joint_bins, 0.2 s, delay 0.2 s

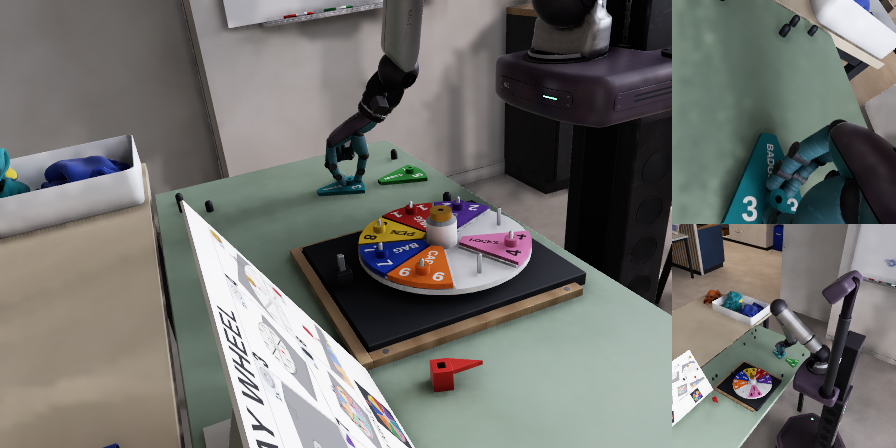R joints -3 53 -33 127 155 36 -135, 423 -186 23, 0 0 -100, 86 -50 0, 14, tips 15 31 124, 24 59 126, 6 61 125, -10 41 66, -21 39 59. Torso joints 719. Base. Camera 758 813 448, -25 -86 -45, -93 34 -12

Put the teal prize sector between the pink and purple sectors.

114 102 118 135 112 109 140 0 128 129 127 127 126 127 128 126 127 128 128 127 129 128 127 128 128 128 128
